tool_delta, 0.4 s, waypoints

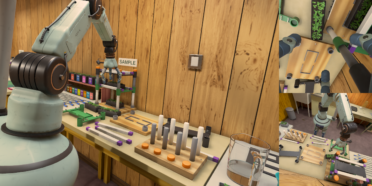R -178 152 1148, 6 98 16, 72 -15 67, 91, tips 0 -54 146, 46 27 147, -46 27 147. Base. Camera 401, 1 19 98, 100 -8 0

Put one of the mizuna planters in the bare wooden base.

R491474630499500555499t500500500i500500500m500500500 B500500500
